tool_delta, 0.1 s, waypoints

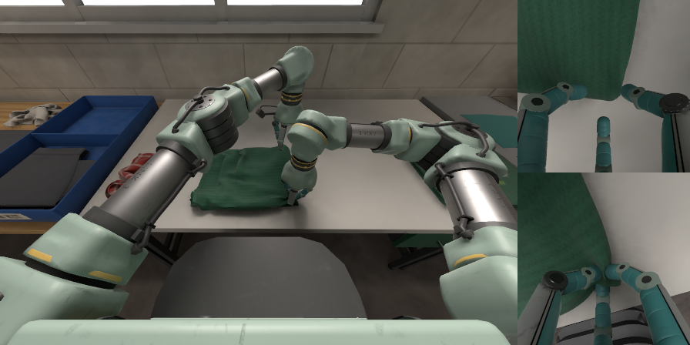R 107 452 294, 0 100 0, 60 0 -80, 4, tips 0 -10 145, 9 4 146, -9 4 147. L 93 393 491, 0 100 0, -59 0 81, 48, tips 0 32 147, 28 -16 146, -27 -16 147. Base. Head 0 49. Camera 1296, 0 75 66, 100 0 0

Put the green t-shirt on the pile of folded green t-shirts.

R500499501500500501540t500531478i461478461m540478459 L501492531500500500501t500500500i500500500m500500500 B500500500 E502500
